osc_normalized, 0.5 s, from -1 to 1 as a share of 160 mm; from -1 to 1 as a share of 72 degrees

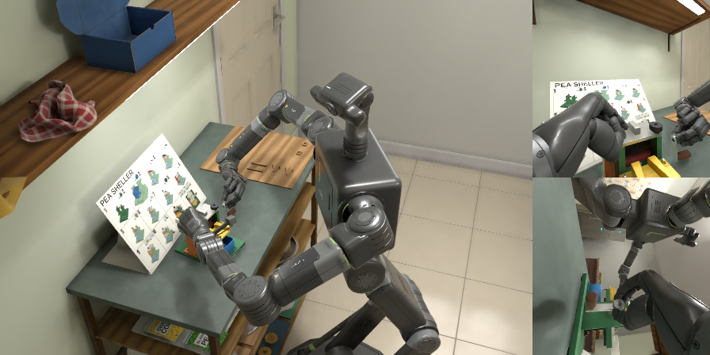R 338 -337 94, 54 77 -35, -64 64 43, 13, tips 15 32 124, 24 60 125, 6 60 125, -10 43 56, -22 41 51. L 436 -203 167, -14 -81 -57, -63 52 -58, 0, tips 21 -44 80, 18 -48 125, 6 -44 74, -10 -40 66, -22 -39 59. Base. Camera 406 1268 1382, -11 -80 -59, -99 16 -3

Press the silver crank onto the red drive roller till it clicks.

[0.137, 0.134, -0.054, 0.008, -0.016, 0.027, 1.00, 0.000, 0.000, 0.000, 0.000, 0.000, 0.000, 0.000, 0.000, 0.000, 0.000, 0.000, 0.000, 0.000, 0.000, 0.000, 0.002, 0.001, 0.000, 0.000, 0.000, 0.000, 1.00, 0.000, 0.000, 0.000, 0.000, 0.000, 0.000, 0.000, 0.000, 0.000, 0.000, 0.000, 0.000, 0.000, 0.000, 0.000, 0.000, 0.000, 0.000]
